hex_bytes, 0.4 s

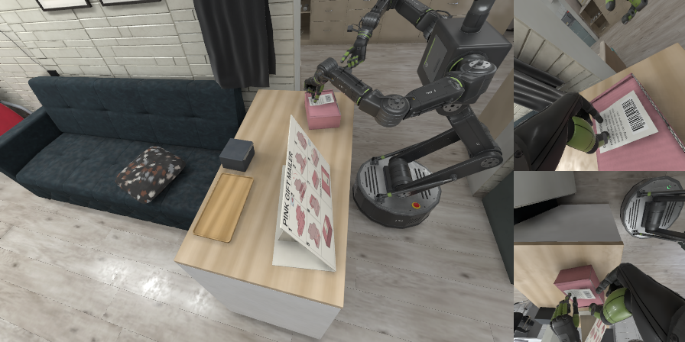R 350 595 1152, -78 17 -60, 26 96 -7, 11, tips 15 28 125, 15 64 126, 7 44 74, -10 41 66, -21 39 59. L 191 676 1016, -14 99 -1, 13 0 -99, 8, tips 15 -30 124, 15 -63 125, 6 -43 74, -10 -40 66, -21 -39 59. Base. Camera 761, -10 75 65, 99 13 0

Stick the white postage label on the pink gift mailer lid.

8447CB774800800800E438008008008008008008008008008008008008008008007FF7FC802800800800DD48008008008007F37F8800800800800800800800800800800800800
